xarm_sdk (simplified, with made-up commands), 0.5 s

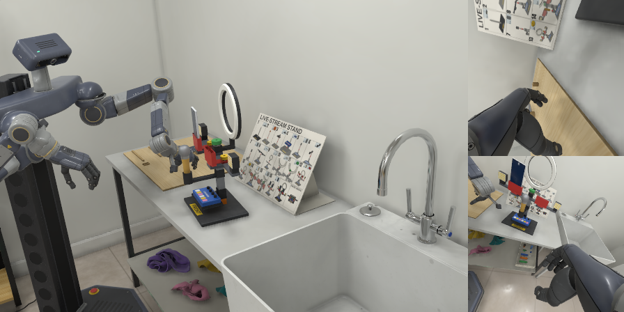R 350 -331 272, -7 16 -98, 91 42 0, 40, tips 15 19 125, 21 75 125, 4 74 125, -13 75 121, -28 77 110. L 412 291 62, -41 48 -78, -77 -64 1, 84, tips 15 3 124, 24 -97 126, 6 -96 125, -10 -40 66, -22 -39 59. Base. Camera 1167 -1475 828, -27 90 -36, 96 26 -8
right.set_servo_cartesian([349.8, -331.1, 272.4, 180.0, -10.0, 114.9])
right.set_gripper_position(359)
right.move_thumb(15.4, 19.0, 124.7)
right.move_index(21.4, 74.6, 125.4)
right.move_middle(3.9, 74.3, 125.3)
right.move_ring(-12.6, 75.4, 121.2)
right.move_little(-27.8, 76.5, 109.5)
left.set_servo_cartesian([412.2, 291.3, 62.1, 179.5, 38.9, -50.7])
left.set_gripper_position(748)
left.move_thumb(14.7, 2.8, 124.0)
left.move_index(23.9, -97.0, 125.5)
left.move_middle(6.0, -96.3, 125.3)
left.move_ring(-9.7, -39.9, 65.6)
left.move_little(-21.5, -38.8, 59.3)
base.move(0.0, 0.0, 0.0)

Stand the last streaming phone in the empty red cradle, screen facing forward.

right.set_servo_cartesian([349.9, -331.2, 271.6, 180.0, -9.9, 114.9])
right.move_thumb(15.5, 19.1, 124.7)
right.move_index(21.4, 74.5, 126.0)
right.move_ring(-12.6, 76.2, 121.2)
right.move_little(-27.8, 76.6, 109.5)
left.set_servo_cartesian([408.9, 324.9, 65.8, 179.5, 37.2, -45.5])
left.set_gripper_position(744)
left.move_thumb(14.8, 2.8, 124.0)
left.move_middle(6.0, -96.5, 125.3)
left.move_ring(-9.7, -39.8, 65.6)
left.move_little(-21.3, -38.8, 59.2)
